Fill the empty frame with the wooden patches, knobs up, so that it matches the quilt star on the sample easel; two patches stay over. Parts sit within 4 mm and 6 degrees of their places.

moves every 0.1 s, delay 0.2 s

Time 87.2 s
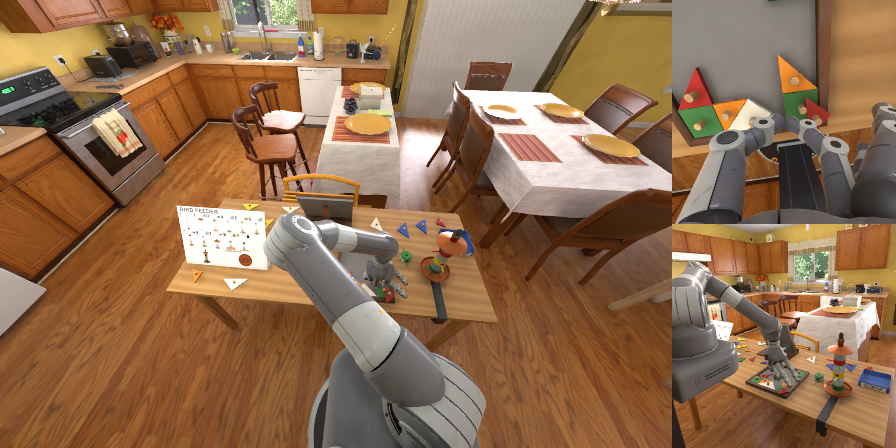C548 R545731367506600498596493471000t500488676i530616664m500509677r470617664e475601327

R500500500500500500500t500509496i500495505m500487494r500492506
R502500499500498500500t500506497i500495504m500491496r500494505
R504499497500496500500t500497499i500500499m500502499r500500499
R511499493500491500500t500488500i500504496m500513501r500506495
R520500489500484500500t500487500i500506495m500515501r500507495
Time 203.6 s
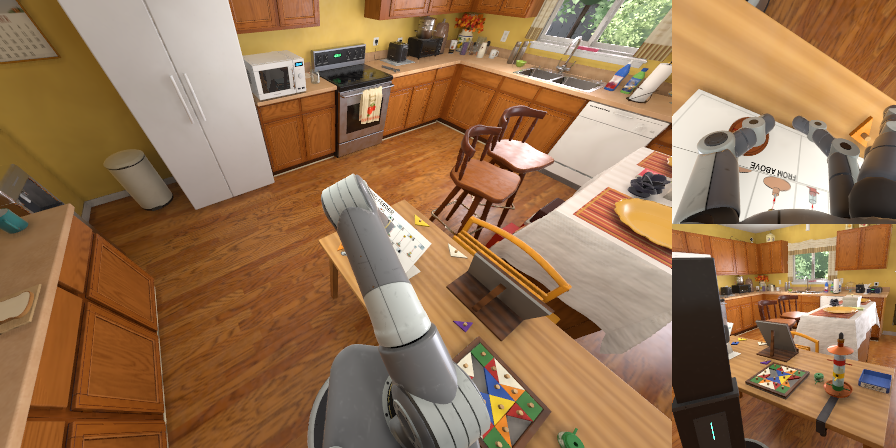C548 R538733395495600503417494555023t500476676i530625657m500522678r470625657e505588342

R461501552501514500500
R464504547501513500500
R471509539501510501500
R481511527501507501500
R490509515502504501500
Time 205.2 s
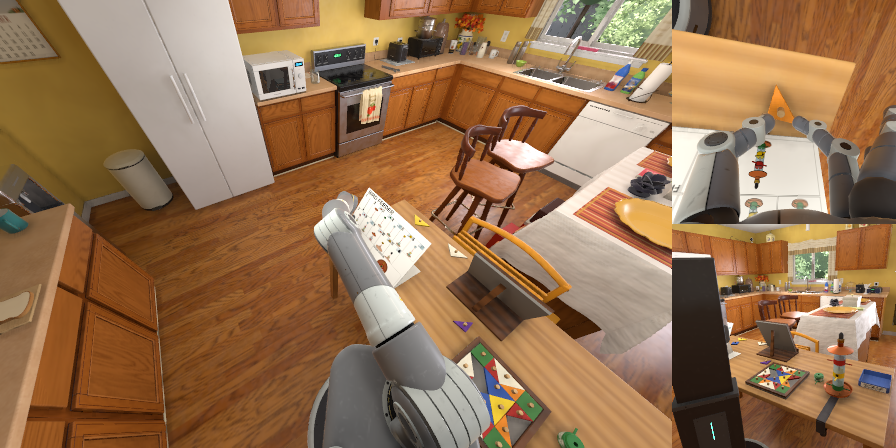C548 R508738434496600505440494579023t500476676i530625657m500522678r470625657e500617347

hold
R501507499
R501513498
R501514498
R500510500500500500500t500503500m500495500
R500507500t500504500
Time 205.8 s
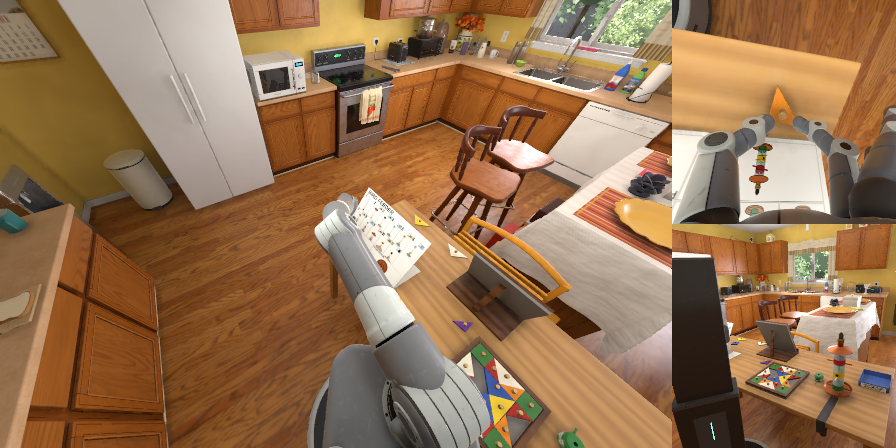C548 R508741433496600505440494580023t500476676i530625657m500522678r470625657e501619347

R500504500t500504500m500495500
R500502500t500504500m500494500
Rt500504500m500495500
Rt500499501m500498500
Rt500503499i500498501m500494497r500499502
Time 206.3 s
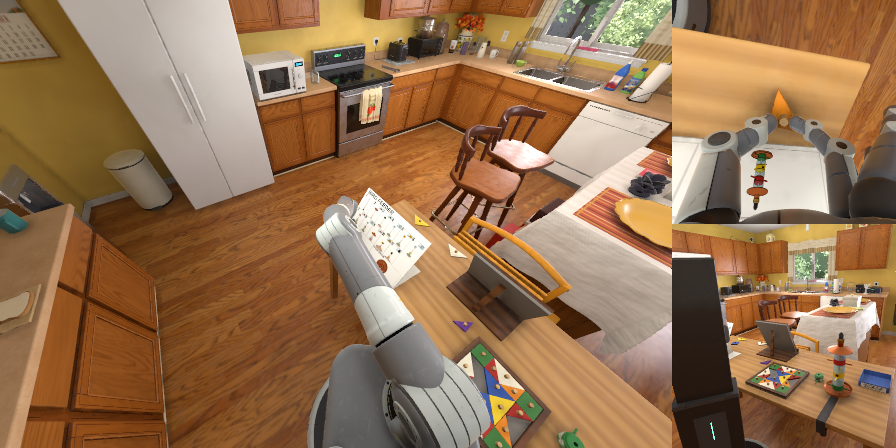C548 R508745433496600505440494580014t500479676i530625657m500516678r470625657e501622348

Rt500504498i500494505m500492496r500496504
Ri500493506m500493497r500494505
R500499500i500495504r500493506
R500495500t500505499i500494505m500494498r500493506
R500488500t500505498i500492506m500493497r500492506
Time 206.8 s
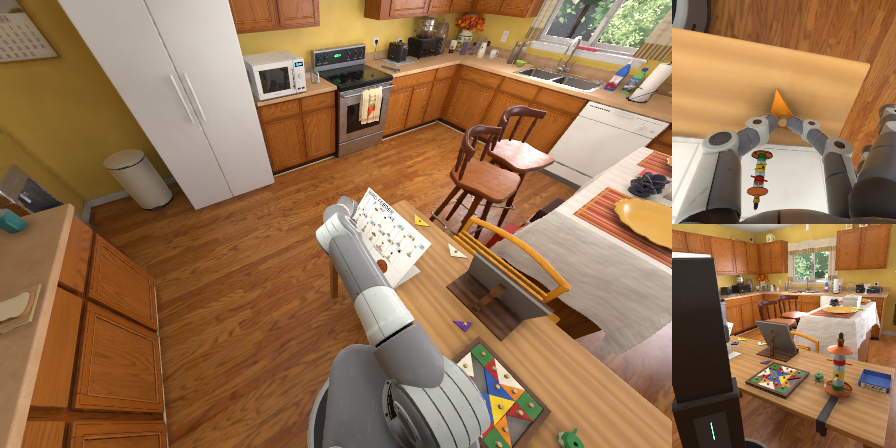C548 R508745433497600505440494580009t500480676i530620661m500513677r470621660e501622348

R500481498t500504499i500492505m500494498r500493505
R501478493i500492505
R502480481i500492505r500495503
R503484468i500493504r500494504e486464488
R506491454499499500500i500494504r500494504
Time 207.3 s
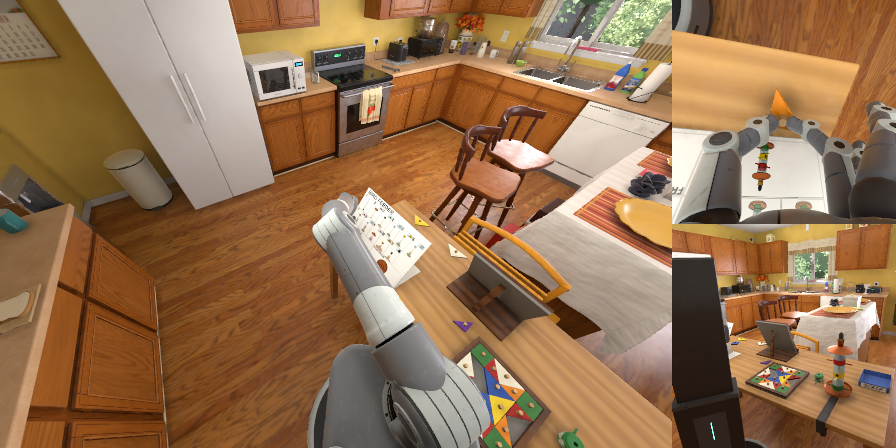C548 R508739433496600505440494579009t500481675i530610668m500513677r470611668e499615346

R510497445t500506498i500494503m500492497r500495503
R516500440499499500500t500504499m500494498
R522500439499498499500t500505498m500493497
R528500440t500506498i500497501m500491497r500497502
R533500442499499500500t500507498i500497501m500489496r500496502
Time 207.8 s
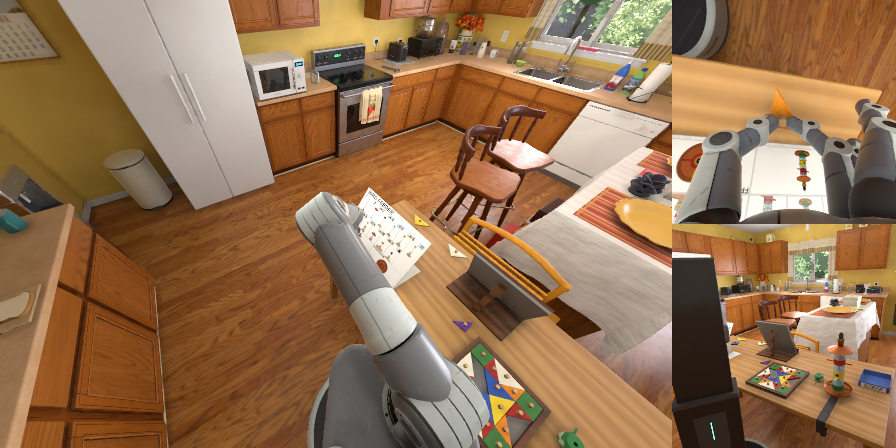C548 R513733407496600505439493579009t500481676i530600674m500513677r470604672e492594338

R539500446499499500500t500508497i500497501m500488495
R543501449499498500500t500509497i500498501m500486494
R546501452r500498501
R549500454498499500500t500510496m500485494r500498501
R551500457498498500500
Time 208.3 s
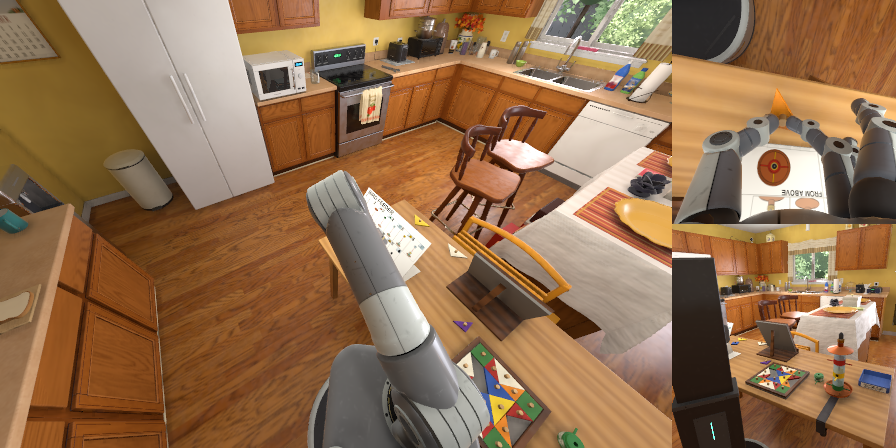C548 R532733376496600505436493577008t500481676i530596675m500512677r470599675e502578336

R553500460
R554500461499498499500
R556500462e533506511
R556501464e534510512
R556501464499499500500e537512511
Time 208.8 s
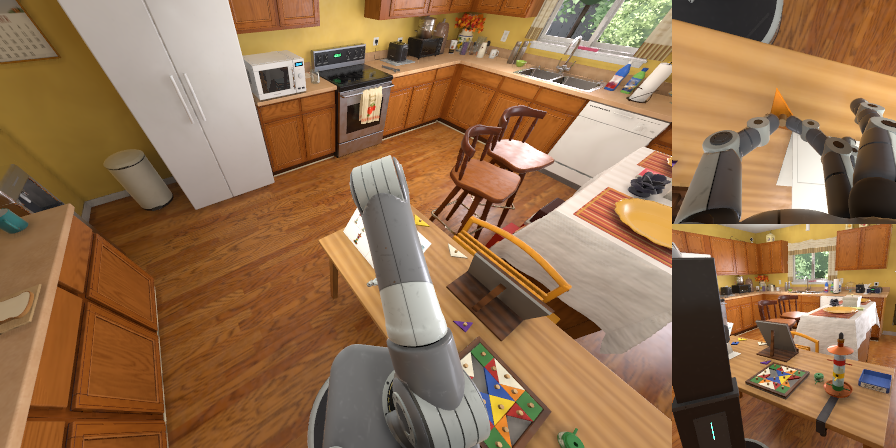C548 R560733352496600504434494575007t500481675i530595676m500512677r470598675e522574341

R556500464e540513509
R555499463500499500500e541514508
R555500462500498499500e544515506
R554500461e546516502
R552500458499499499500e547517499
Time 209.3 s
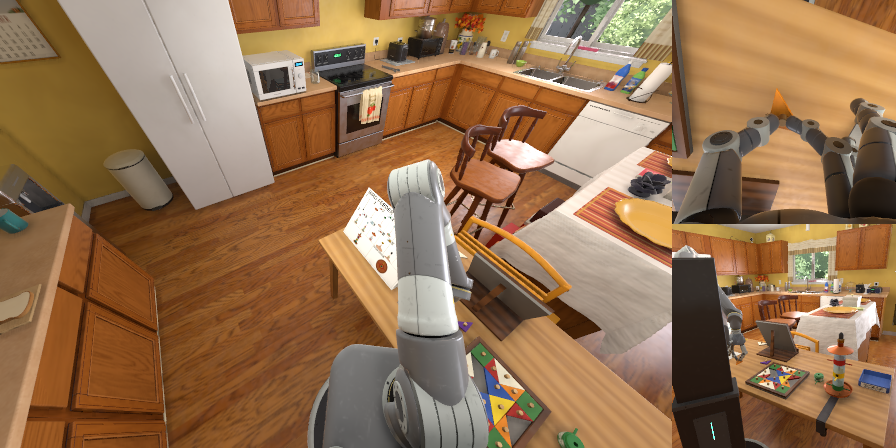C548 R588733334496600503433495574007t500481675i530595676m500512677r470597676e544581346

R550500456e548517496
R546500455500499500500e547517494
R542500454500499500500e546517491
R534501460500499499500e538515490
R524503467
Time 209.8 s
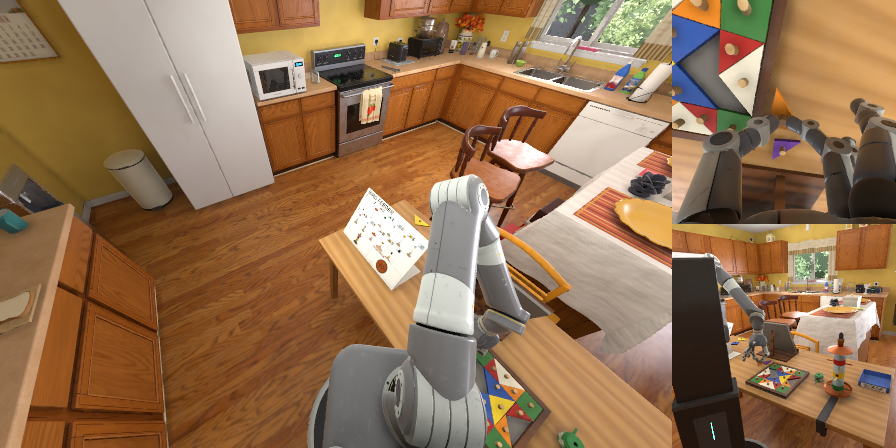C548 R619733308496600503431495572007t500481675i530595676m500512677r470597676e570590345

R514504479
R507502490t500506498i500499501m500490496r500498500
R502501497t500504499m500494498r500499500
Ri500502499
Ri500504498r500502499
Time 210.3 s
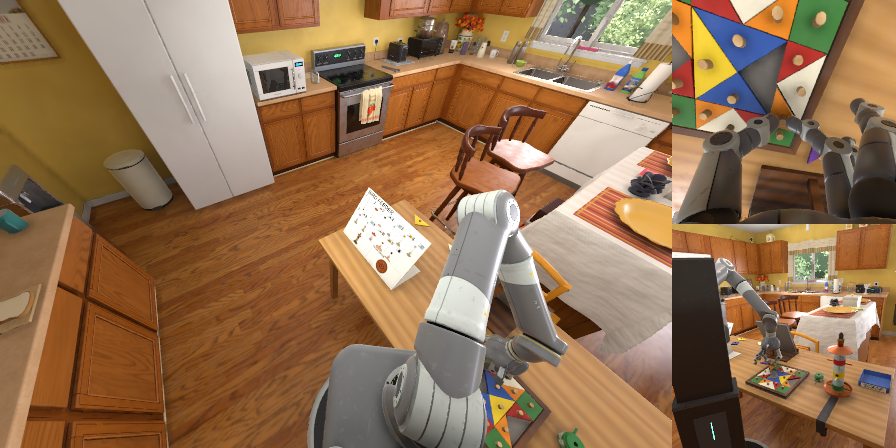C548 R630735293496600504430495571007t500481675i530595676m500512677r470597676e585595341

R500500500500499500500r500503499
hold
Ri500502499m500493497r500502499
R500501500
R499506501498501499500
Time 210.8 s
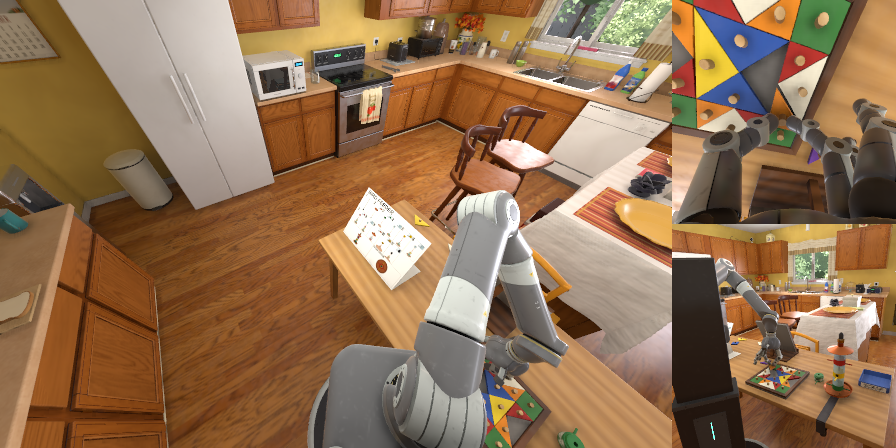C548 R631735293496600503429495570009t500481676i530598675m500513678r470598675e585596341

R499512501497502498500
R499512502
R500509501
R500507500
R500506500
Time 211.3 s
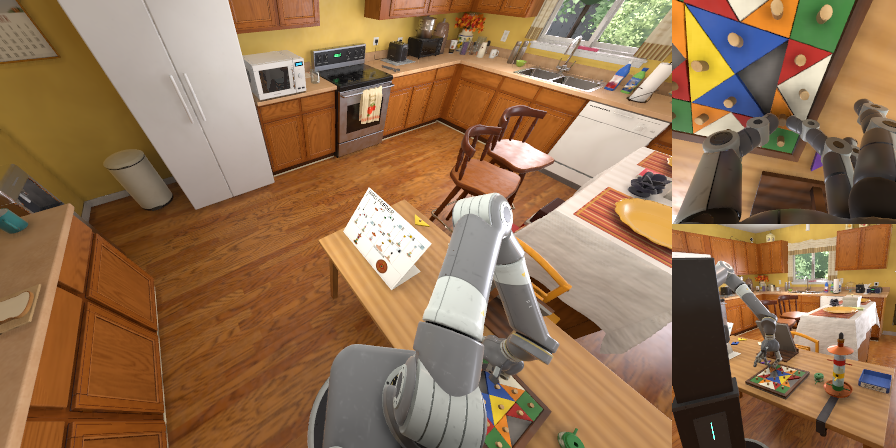C548 R631739293498600501430498572009t500481676i530599674m500513678r470599674e584599342

R500506500
R500505499
hold
R500501500
hold
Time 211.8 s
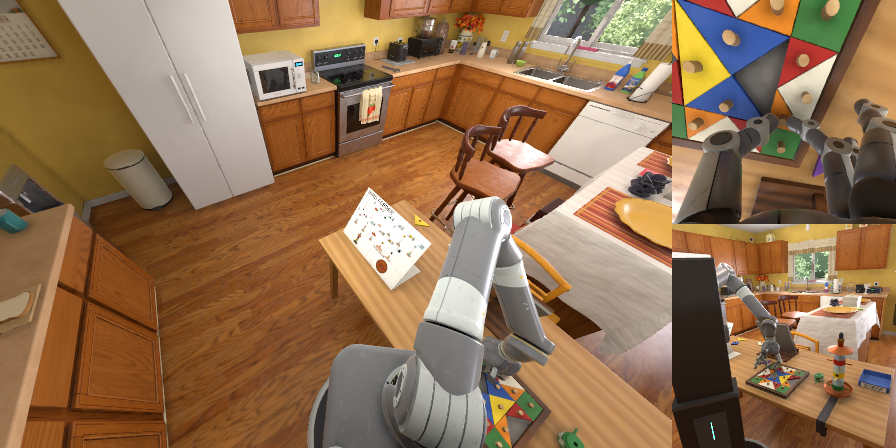C548 R631742293498600501430498572009t500481676i530599674m500513678r470599674e585602342

Rm500492497
Ri500499500m500493497r500499500
Rt500502499i500499500m500497499r500499500
Rt500499500i500501500m500501500r500501500
Rt500498500i500501500m500502500r500501500
Rt500496500m500503500
Rt500496500
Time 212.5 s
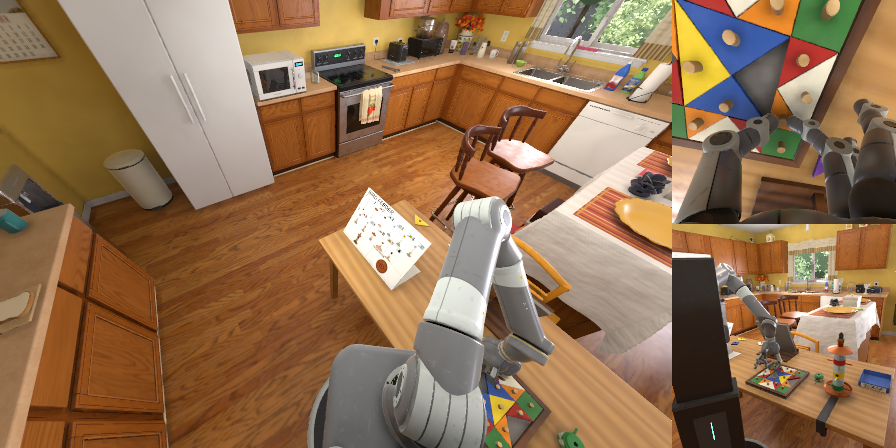C548 R631742293498600501430498572010t500481676i530599674m500514678r470599674e585602343

Rm500502500
Ri500504498m500503500r500504498
R500499500t500498500i500513492m500505500r500513492
R500493500i500516490m500505500r500516490
R499486500i500517488r500516489
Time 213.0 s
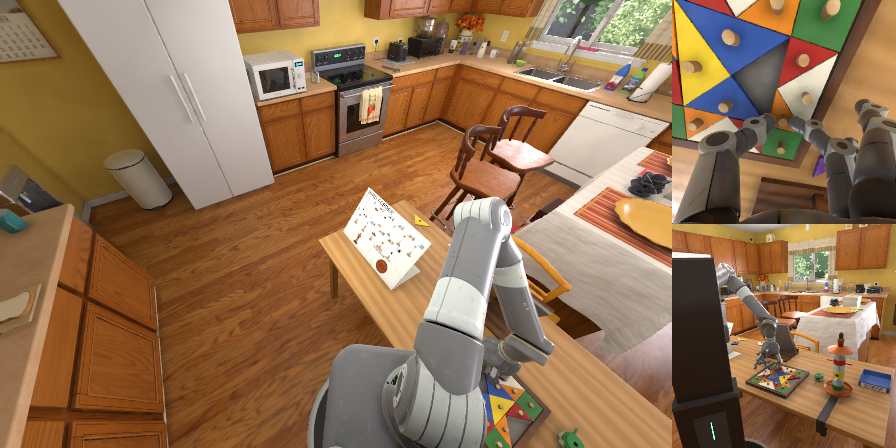C548 R631742293498600501430498572017t500477676i530601673m500518678r470602673e586602342

R497477499i500512491r500513490e490483500
R495469498i500509493r500509493e486477500
R487469496r500506495
R479472492i500503497
R475478490
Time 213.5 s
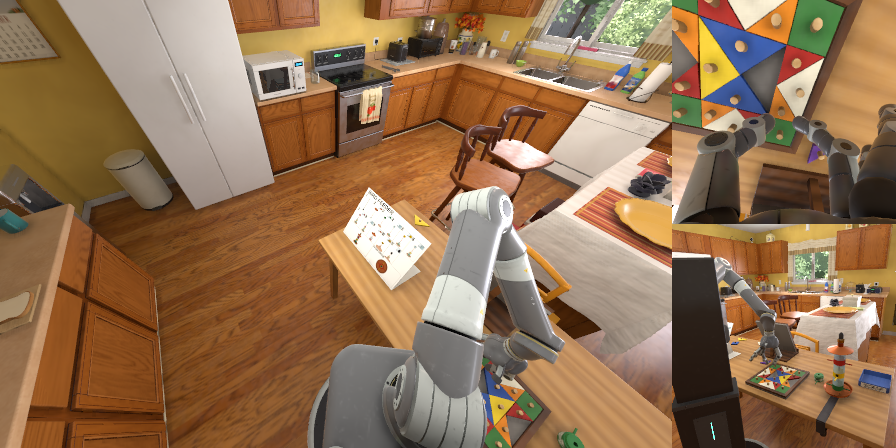C548 R629731293499600501430498572023t500476676i530622659m500522678r470623658e581594342

R475484490i500501499
R482489493
R491493497
R496497498
hold
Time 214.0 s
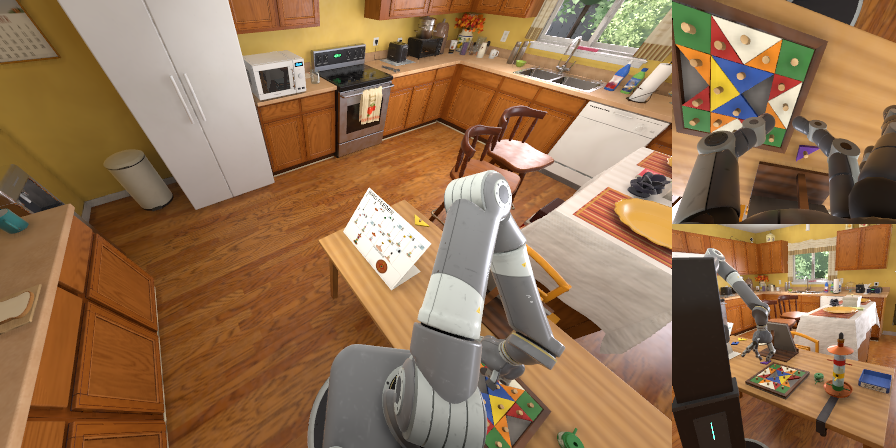C548 R618721288499600501430498572023t500476676i530625657m500522678r470624657e573583341

R500500500
hold
hold
B494500507
B482500519
B469499533
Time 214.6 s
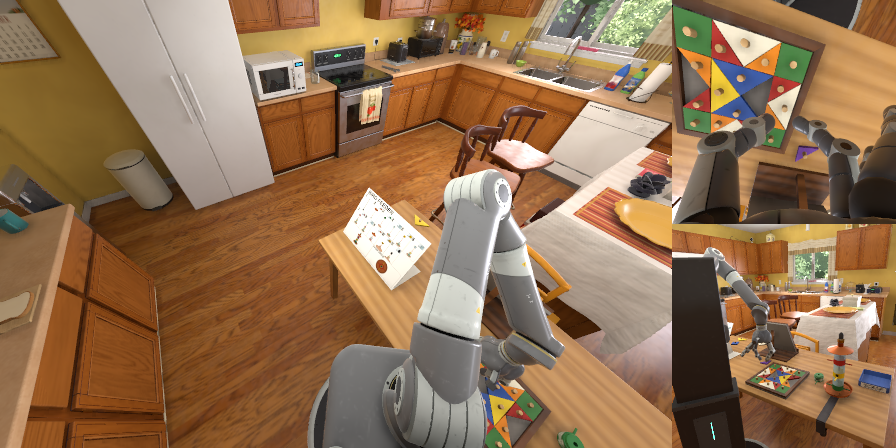C548 R617721288498600501430498572023t500476676i530624657m500522678r470624657e573582341

R499499498 B457498546
B448497556
B442497561
B440497564
R500500500 B440496565
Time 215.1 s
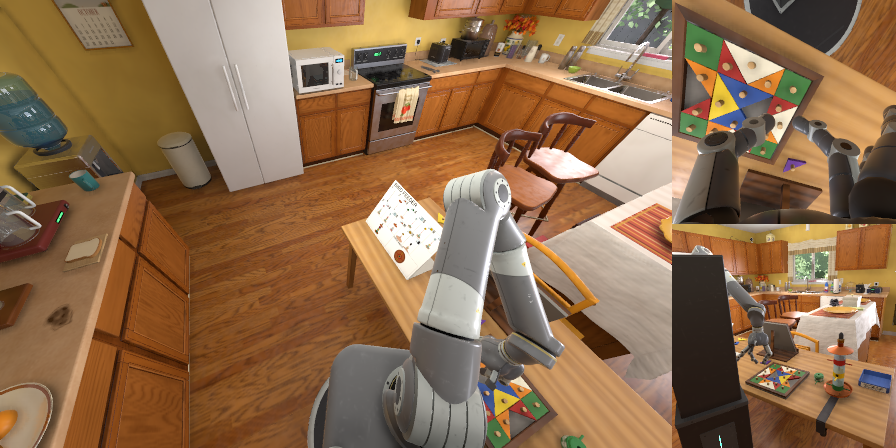C548 R617721288498600501430498572023t500476676i530624657m500522678r470624657e573582341

B443497562
B449497553
B458498544
B470499532
R501500500 B483499517
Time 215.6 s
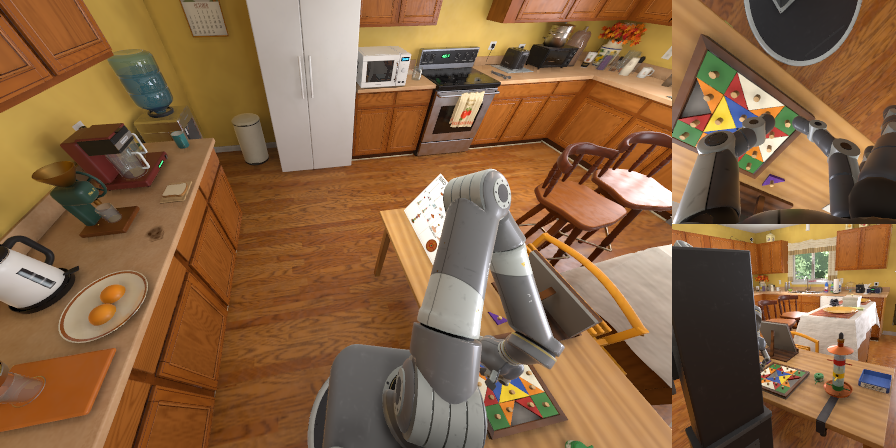C548 R617721289498600501430498572023t500476676i530624657m500522678r470624657e575582343

B497499506
B508500500
B518500501
B528500502
B538500502
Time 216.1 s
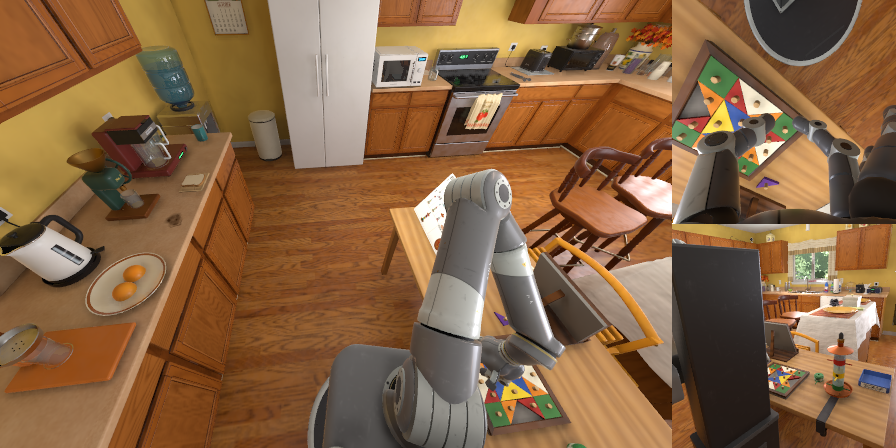C548 R617721288498600501430498572023t500476676i530624657m500522678r470624657e573582340

B545500502
B552500502
B558500501
B562500501
B566500501
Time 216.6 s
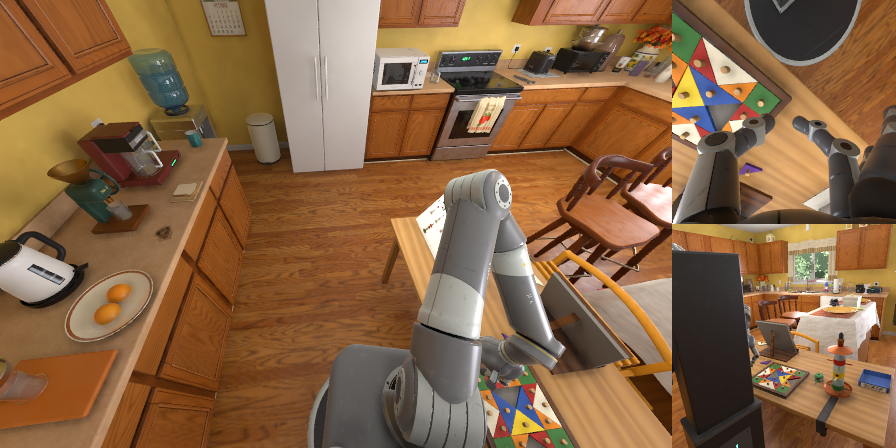C548 R617721288498600501430498572023t500476676i530624657m500522678r470624657e573582338

B568500500
B567500500
B566500500
B563500500
B559500499
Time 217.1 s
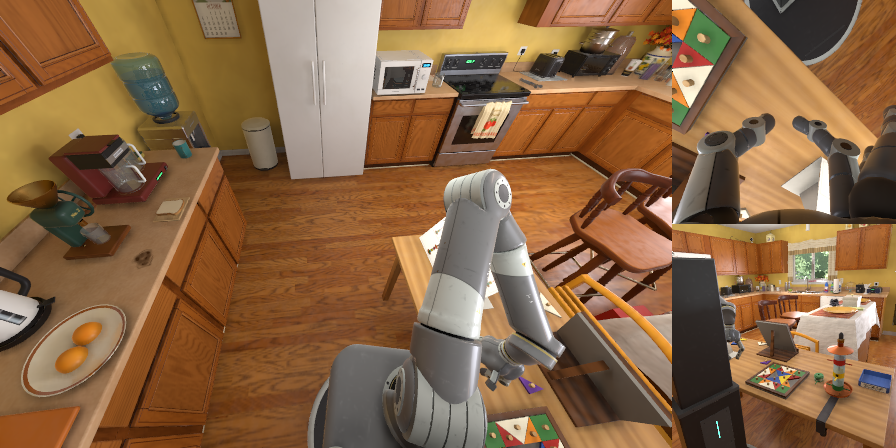C548 R617721288498600501430498572023t500476676i530624657m500522678r470624657e572582337

B553500500
B546500500
R500500499 B538500500
B530500500
B520500500
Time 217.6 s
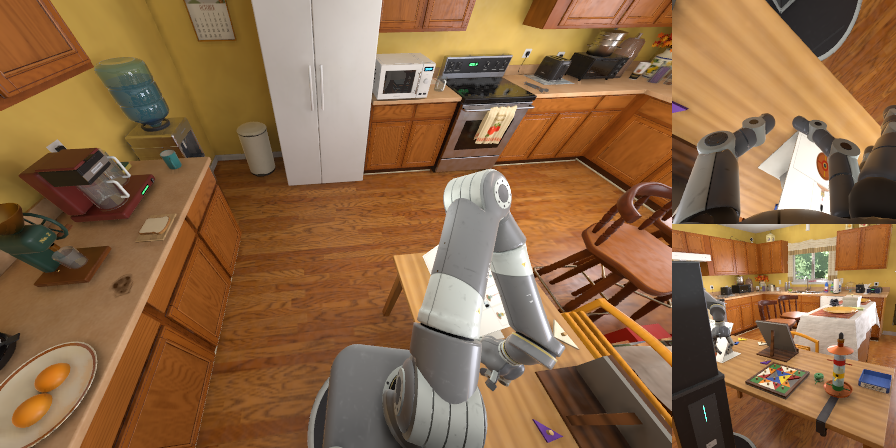C548 R617721288498600500430498572023t500476676i530624657m500522678r470624657e573582341

B510500500
B503500497
B501500491
B502500482
B504500474
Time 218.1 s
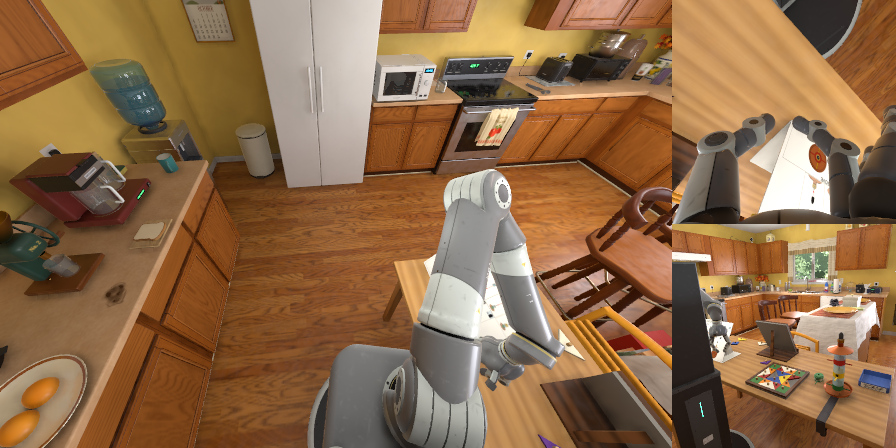C548 R617721288498600501430498572023t500476676i530624657m500522678r470624657e573582341

B506500467
B508499461
B509499454
B509499449
R500500499 B510499443
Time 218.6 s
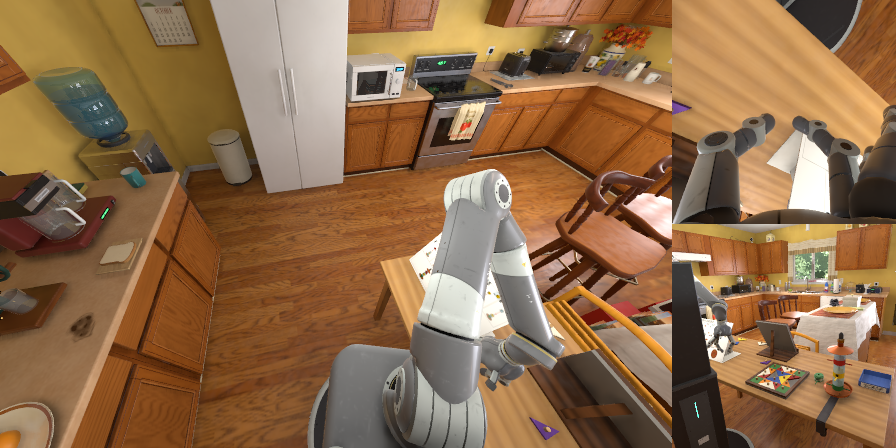C548 R617721288498600501430498572023t500476676i530624657m500522678r470624657e571582341

B512499437
B513499432
R501500500 B514499428
B514499425
B514499422
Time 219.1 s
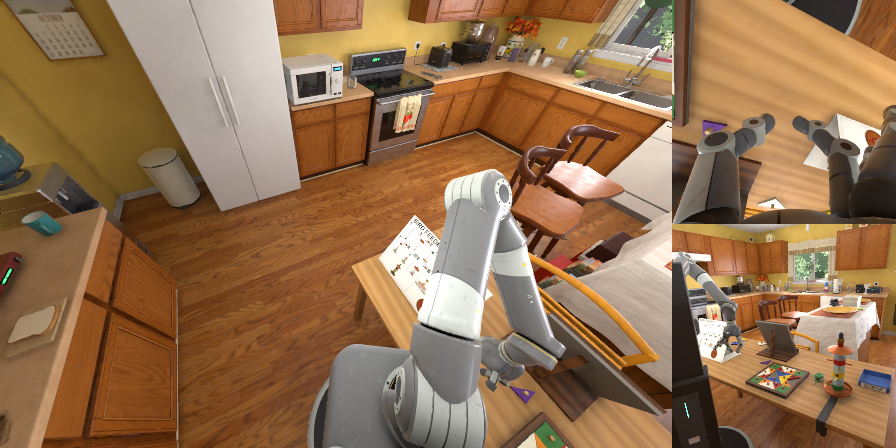C548 R617721288498600501430498572023t500476676i530624657m500522678r470624657e570582341

B515498420
B515498418
B515498420
B515498420
B515498421
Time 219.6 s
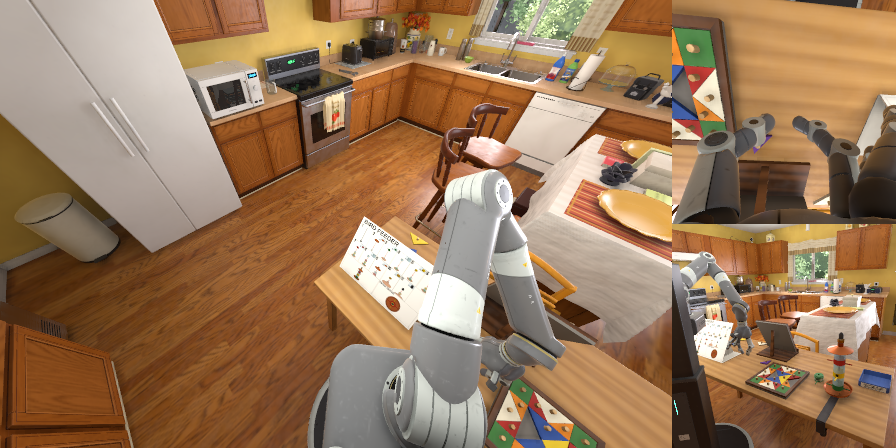C548 R617721288498600501430498572023t500476676i530624657m500522678r470624657e570582341

B514498423
B513498427
B513498429
B512498433
B511499439
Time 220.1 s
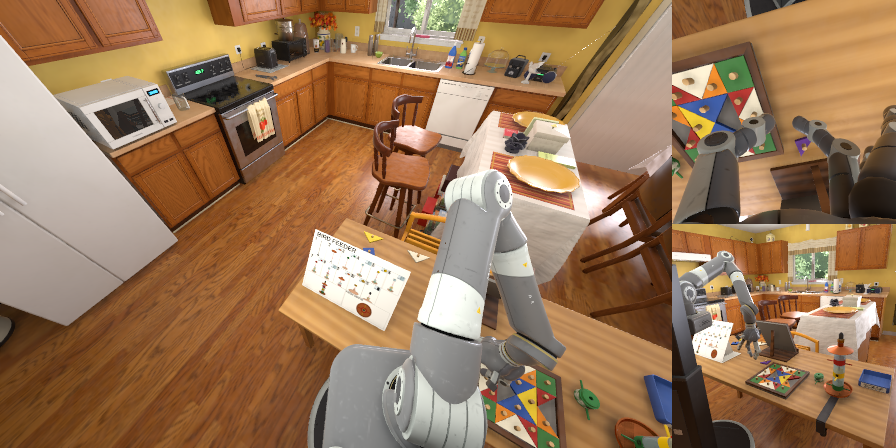C548 R617721288498600501430498572023t500476676i530624657m500522678r470624657e570582341

B510499443
B509499448
B508499455
B507499463
R499500500 B505499470
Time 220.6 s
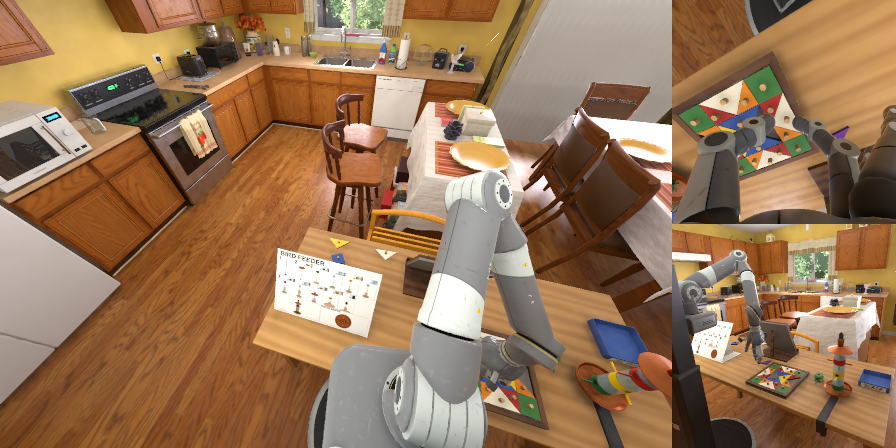C548 R617721288498600501430498572023t500476676i530624657m500522678r470624657e572582341

B504499477
B502499485
R500500501 B501499493
hold
hold
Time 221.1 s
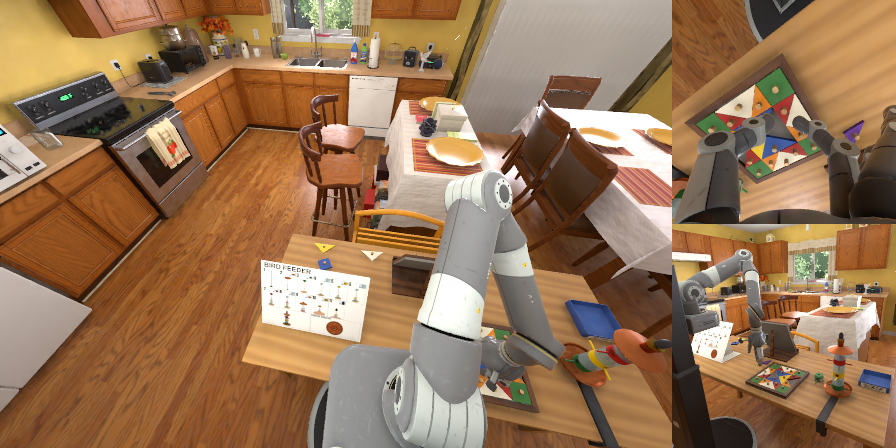C548 R617721288498600501430498572023t500476676i530624657m500522678r470624657e573582341

R500493503 B500500500
R499484508500499500500
R497473521500497500500
R494464535500495500500e455469494
R492457546500493500500e444467491
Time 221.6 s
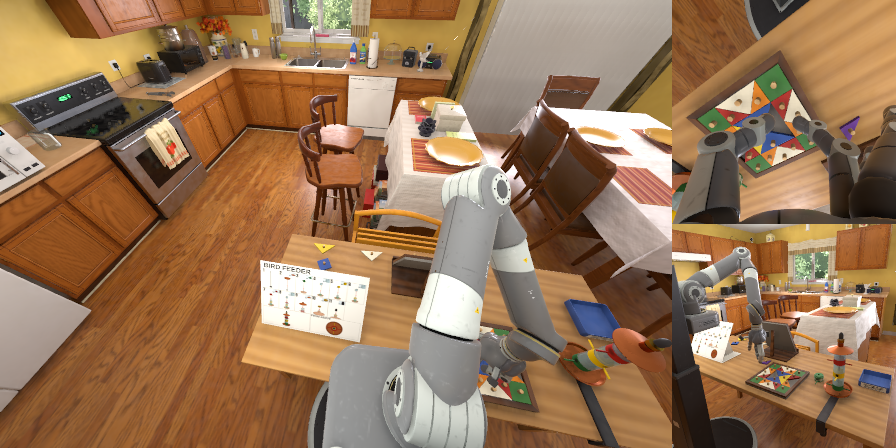C548 R617716291498600501430498571023t500476676i530624657m500522678r470624657e570579340

R490455552500492501500e441469488
R488454555500492501500e444473484
R487454555500491501500e449477481
R485454555500491501500e455480479
R483455554500492501500e461484479
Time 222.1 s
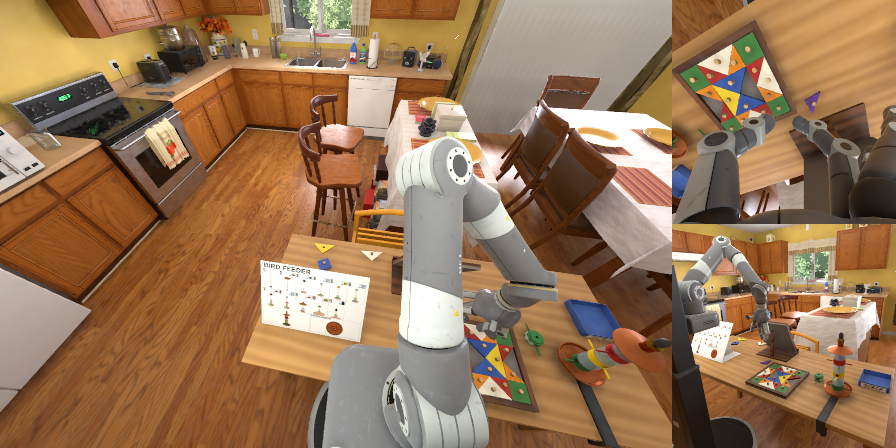C548 R612692317498600501420498561023t500476676i530624657m500522678r470624657e541562334

R481457556500492501500e467487481
R478461557501491501500e473491484
R474467559501490501500e478495488
R471475561500490501500
R468488562500490501500
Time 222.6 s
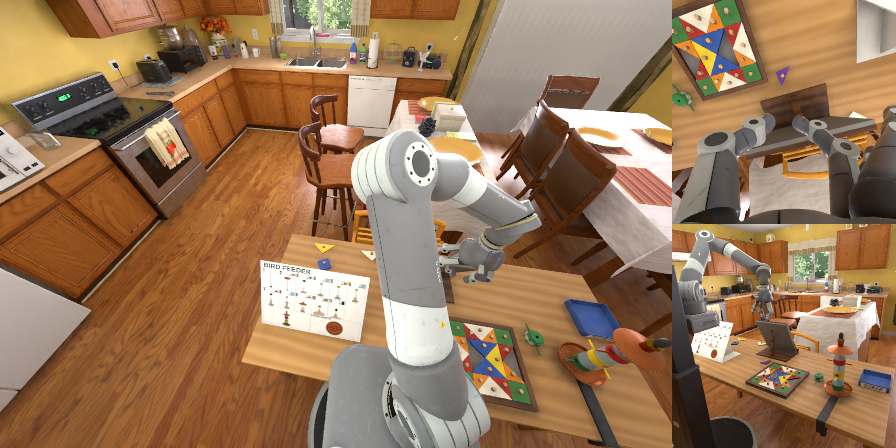C548 R601669348497600501412497547023t500476676i530624657m500522678r470624657e521554324

R465501561501489501500
R463514558501489501500
R462525555501490501500
R462535552501491501500
R461540549501491501500
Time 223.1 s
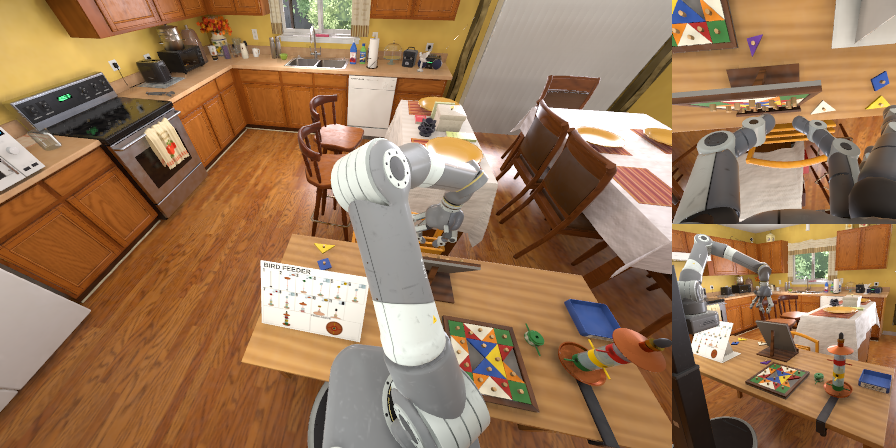C548 R583668380496600500404496529023t500476676i530624657m500522678r470624657e513558326

R461544545501491501500
R462547541502492501500
R462550539502492501500
R463552536501492501500
R465555532501493501500
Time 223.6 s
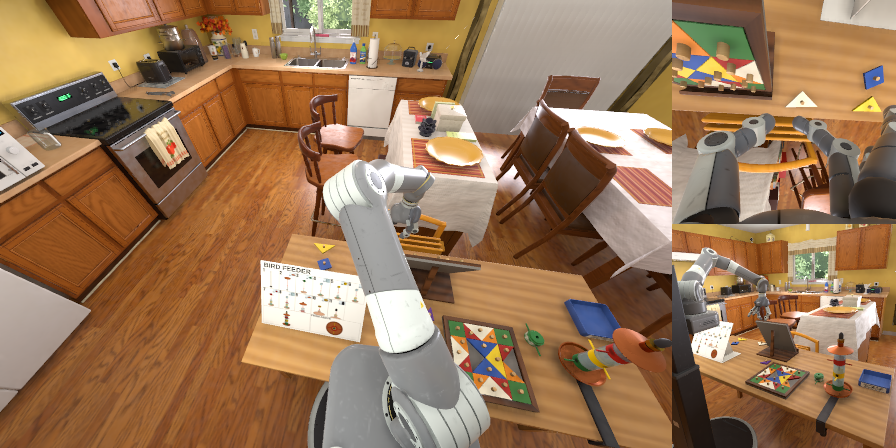C548 R564688403495600500401495515023t500476676i530624657m500522678r470624657e509575337

R470558526502494501500
R481558516502496501500
R490556508
R497549503
R499541501
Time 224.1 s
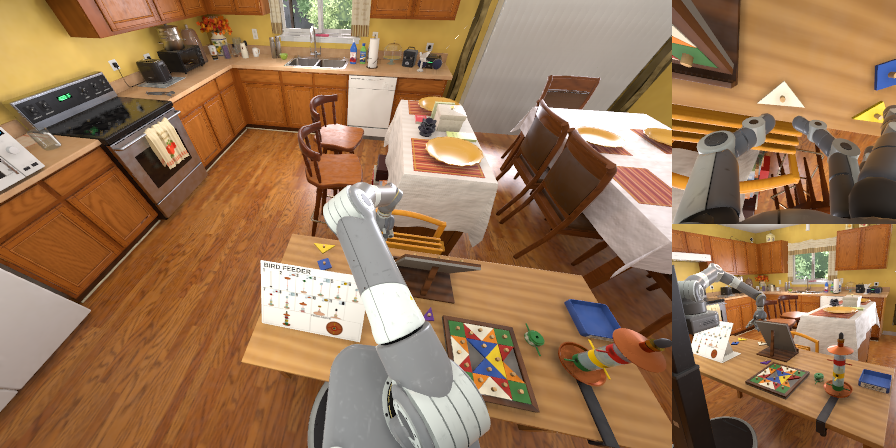C548 R547721418494600499400494502023t500476676i530624657m500522678r470624657e507598347

R500530500
R500520499
R501509499
hold
hold
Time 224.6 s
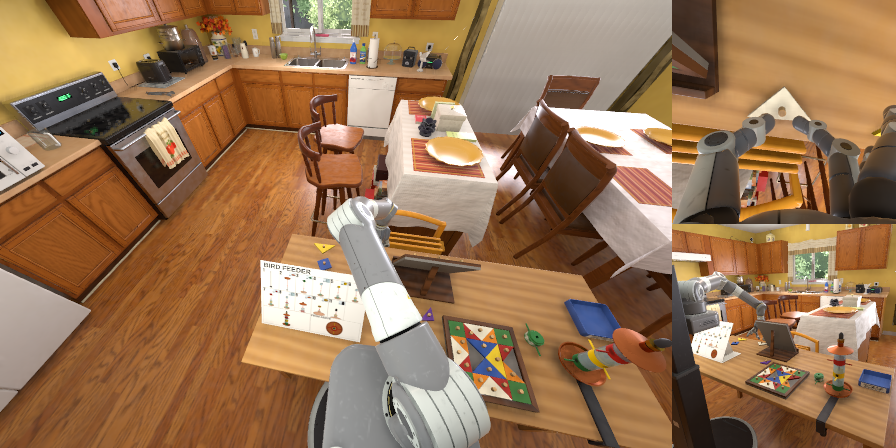C548 R546738419494600500400494502023t500476676i530624657m500522678r470624657e509611350

R500500500
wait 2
R500507500
R500513499
R500514499
R500511499t500503500m500496500
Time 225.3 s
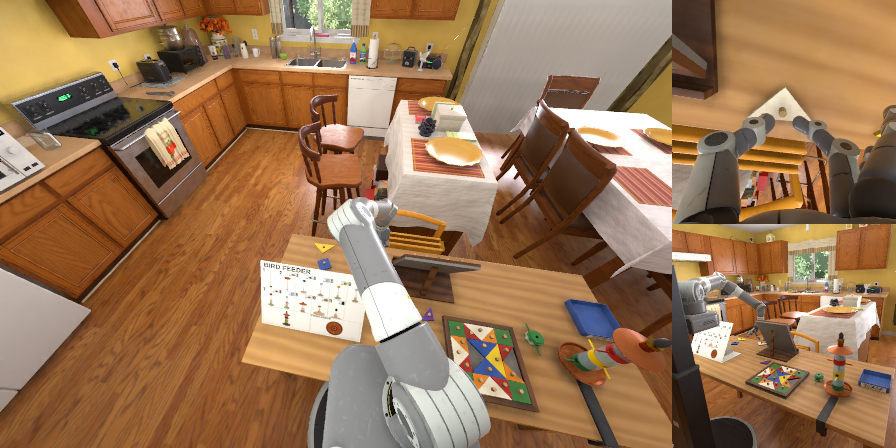C548 R546739419494600500400494502023t500476676i530624657m500522678r470624657e509613350

R500507500t500504500
R500504500t500504500m500496500
R500502500t500504500m500495500
Rt500504500
Rt500504500m500495500
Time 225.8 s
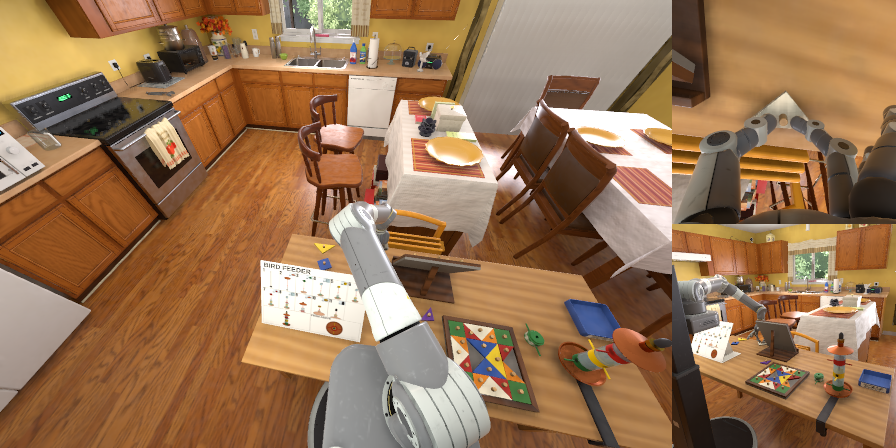C548 R546745419494600500400494502016t500479676i530624657m500518678r470624657e510616351

Rt500504500m500495500
Rt500501500m500496499
Rt500505498i500496504m500491496r500495504
R500499500t500509496i500493506m500485493r500493506
R500493500i500493506m500485493r500493506
R500485500t500511496i500492506m500484493r500492506
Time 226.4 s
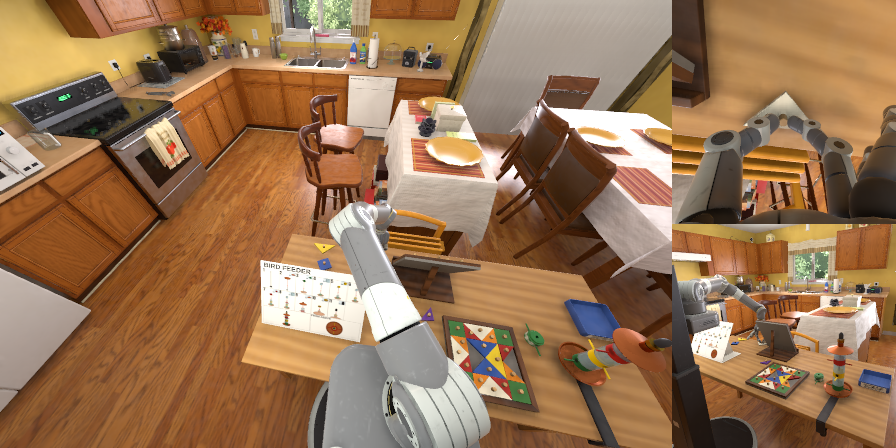C548 R546745419494600500400494502010t500482676i530624657m500515679r470624657e510616351

R500474500t500510496i500492506r500492506e492484495
R502465500i500492506r500492506e493479495
R507460502500501500500i500492505r500492505e500474496
R515458503499503500500i500492505r500492505
R530460505499506500500i500492505r500493504
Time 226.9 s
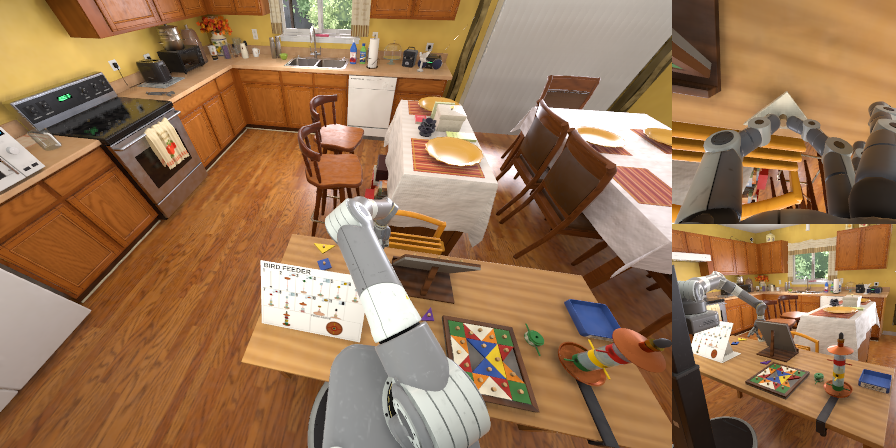C548 R547734419494600501400494502007t500483675i530612667m500513678r470612667e508610349

R543465508500509500500i500492505r500493504
R555477509500511500500
R562487509499513500500r500495502
R565495508499513500500
R566499507500513500500r500497501
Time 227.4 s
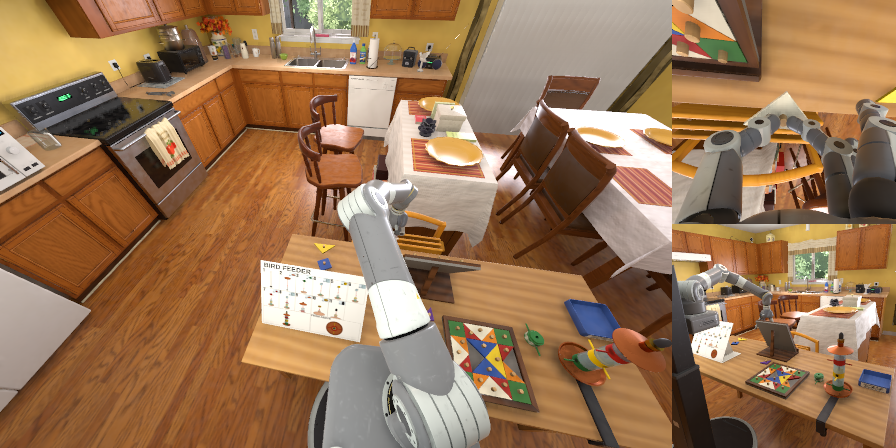C548 R562715422494600501401494513007t500483675i530601674m500513678r470602673e518600351

R565500504501514500500r500496501
R565500501501514500500
R566500497501513500500
R566500494501513500500
R565499490501514500500
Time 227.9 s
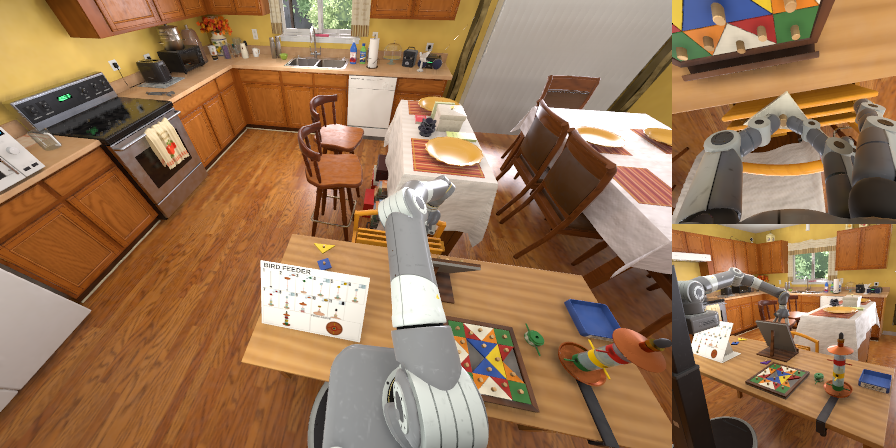C548 R597713425494600502408494538007t500483675i530599675m500513678r470595676e545607355

R563500485500514500500
R561500480500513499500
R560500475501513499500
R556499468501514500500
R552500461500514500500
